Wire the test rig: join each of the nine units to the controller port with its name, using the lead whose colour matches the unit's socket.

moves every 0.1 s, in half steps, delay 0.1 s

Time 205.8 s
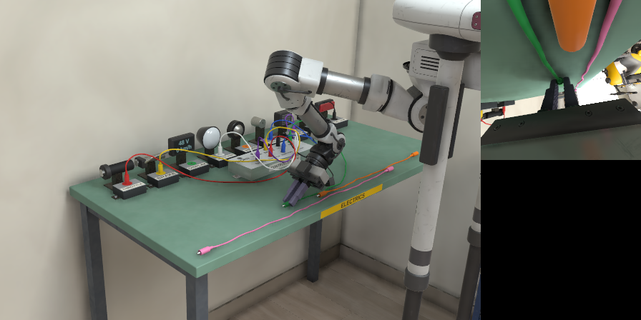C522 R535682625443562446569500428012e528583605

hold
R496480502
R493456504501500501500
R483428512506500505500
R474414519513496509500e517446450
R460410531523482508500e519448430
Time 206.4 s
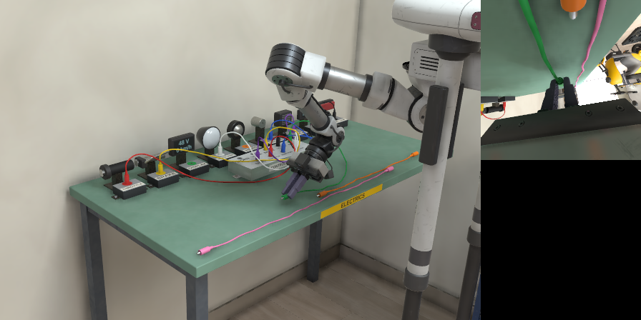C522 R533674626442562447569503427012e529576602

R450414539531468502500e520458426
R448424547537458499500e510490422
R449436549539454496500e505510433
R449446551541450494500
R447450554542450496500
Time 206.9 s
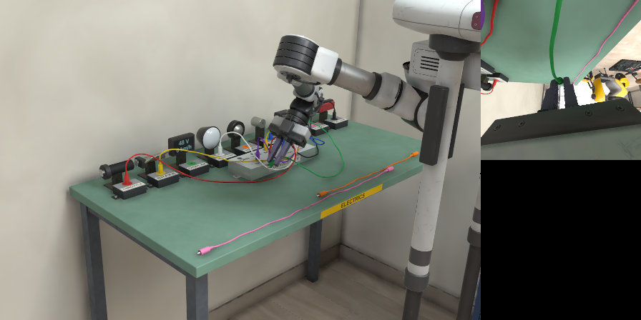C522 R522654636455575452586520452012e533570585

R443458559544452497500
R438464560544454497500e497516486
R433470563547456497500e495518490
R430474566550456500500e494522492
R425482566550460502500e491532489
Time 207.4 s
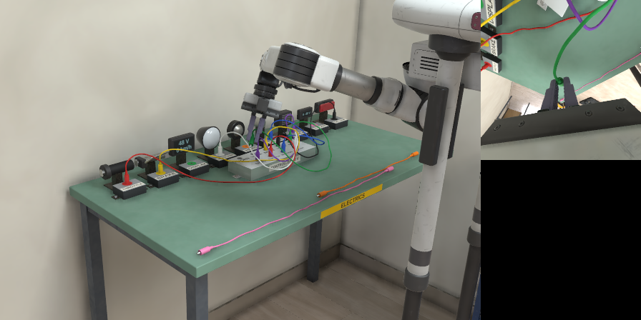C522 R509644649475591467597525496012e532573580

R420488565553462505500e490540490
R413494564555468508500e491546483
R407494564557474512500e492548482
R402494564559484516500e494554478
R399498564559494519500e492564482
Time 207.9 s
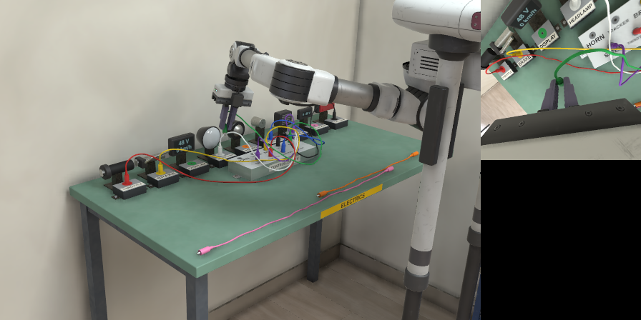C522 R487639668477597508589518541012e530583577

R400510566557500518500e494580483
R409530566556504514500e494596492
R435566555544506505500e496602502
R462598541530506498500e496596516
R484608526514504494500e501578517
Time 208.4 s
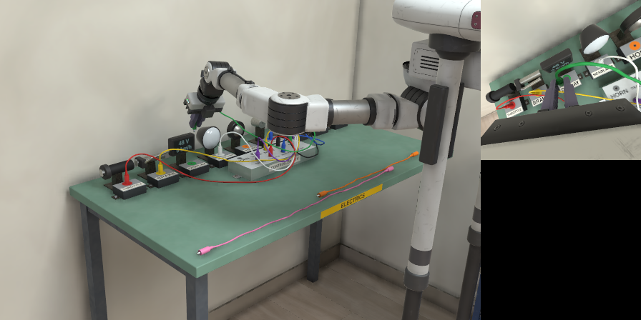C522 R464644683467580550587506548012e528603575

R495594517e502554515
R500574506501500499500e502538510
R500552503
R501528501
hold
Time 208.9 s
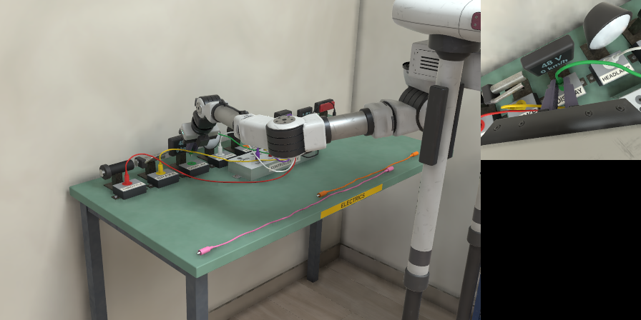C522 R461666687471578556588499547012e528617579

hold
hold
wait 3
R500508500
R500516500
R500518500
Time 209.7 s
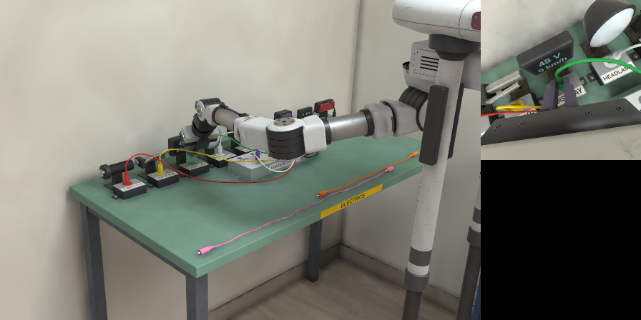C522 R461667687471578555588500547012e528618579

R500514500
R500514500
R501516501
R501518501
R501524501
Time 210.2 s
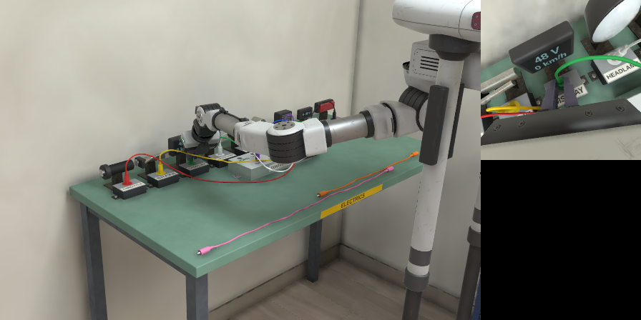C522 R461671687470578556588500547012e529620579

R500536500
R500546500
R500546500
hold
hold
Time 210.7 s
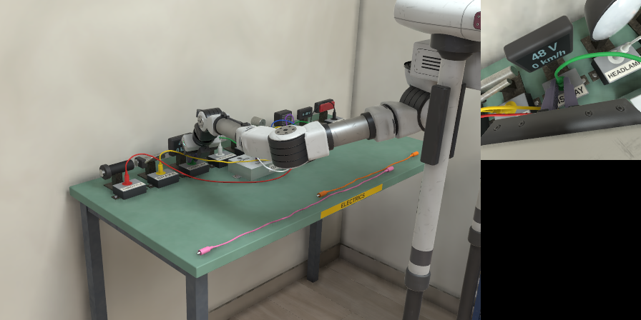C522 R461673687469576558588500547012e530623579

R500518500e496490507
R500504500493500496514
R500500500
hold
hold
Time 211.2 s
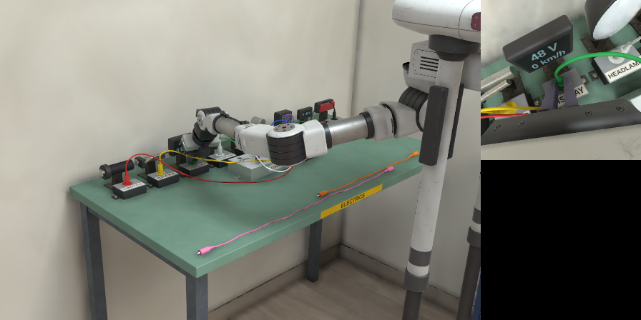C522 R461673687470577556588500547012e529621579

hold
hold
hold
hold
R501496499
R504480490
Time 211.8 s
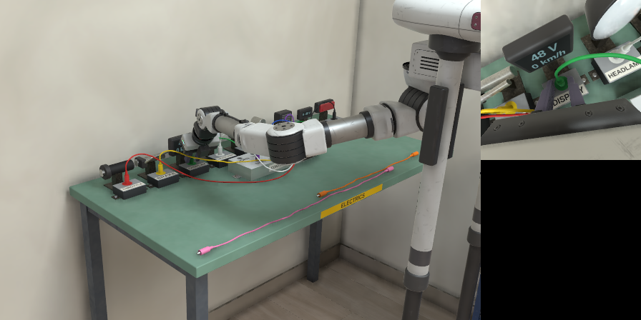C522 R461673687471578555588500547026e529621579

R511458480499500499500
R517436467491500495500
R521420457480500489500e494428486
R527410451464500480500e486398515
R532400451449500472500
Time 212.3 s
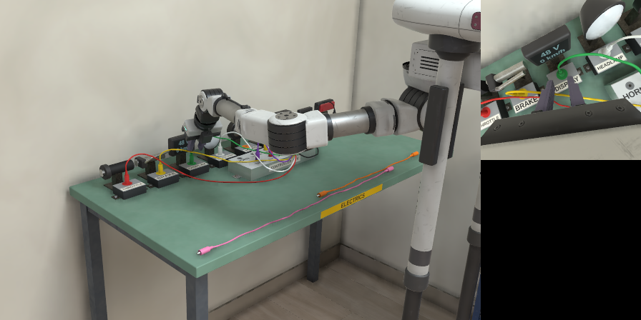C522 R465659680474584548588500547026e529613575

R540392460442500468500
R547386473442504471500
R561394491449518485500e503406579
R574410506458536502500e510416553
R584442518469554515500e512438519
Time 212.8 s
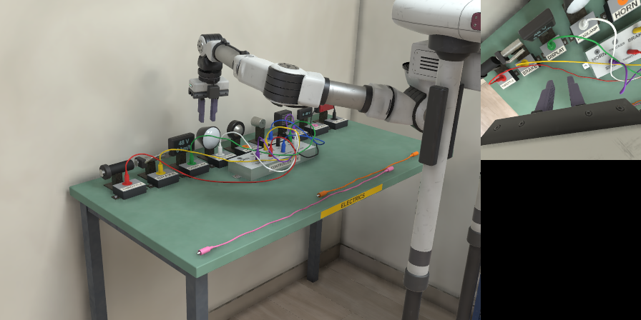C522 R477633673493600506592504540026e527587590

R589472522481564520500e511462491
R584492527487572523500e509474478
R580502528491576524500e508480480
R575508531492578523500
R572508531492578523500
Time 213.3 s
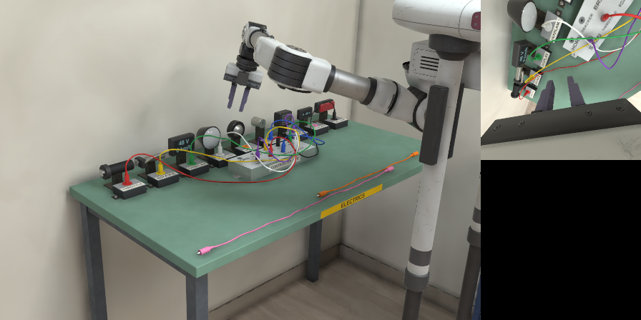C522 R497628678476597499596524487026e530576590

R571508533492578523500e502496489
R572510537492578523500e504492493
R572508537492578523500e503494497
R574510538492576523500e501496499
R575508537492576523500e500498500
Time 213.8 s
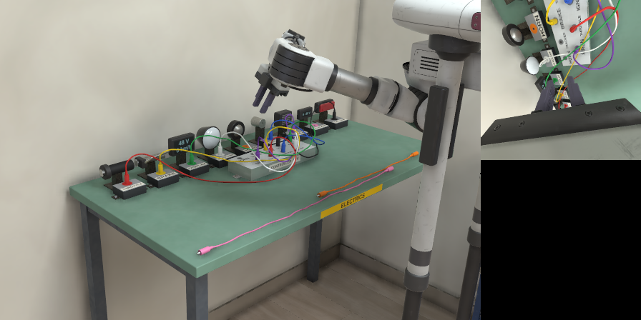C522 R517630688460590517553538424026e531574587

R578510540492576523500e499500504
R581508540494578524500e499502504
R583510539495578523500e499502504
R588510538498576523500e497506506
R591512538499576521500e496508507
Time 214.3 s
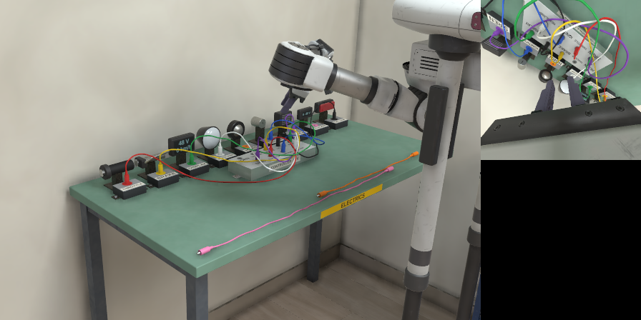C522 R537633697461583540486537408026e530574588

R595514536499576521500
R596514532502576521500
R602514529505576521500
R606514527506576520500
R608516524508574518500e497512521
